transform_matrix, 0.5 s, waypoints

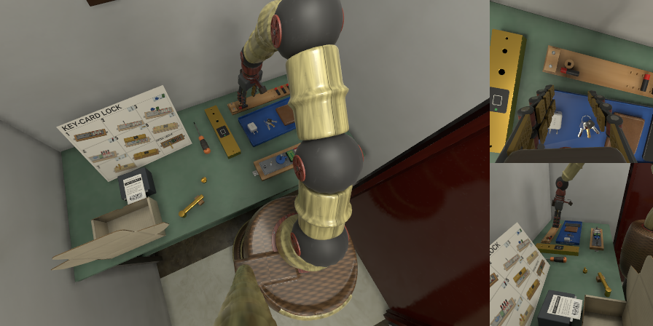R 691 48 140, 19 2 -98, 50 -86 8, 56. Base. Camera 30 172 938, 38 -6 -92, -17 -99 0
matrix: 0.847 0.498 0.188 0.691 0.504 -0.864 0.018 0.048 0.171 0.080 -0.982 0.140; gripper: 0.056
base: 0.000 0.000 0.000

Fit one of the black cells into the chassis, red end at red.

matrix: 0.955 0.297 0.020 0.734 0.297 -0.955 0.006 0.063 0.021 0.000 -1.000 0.111
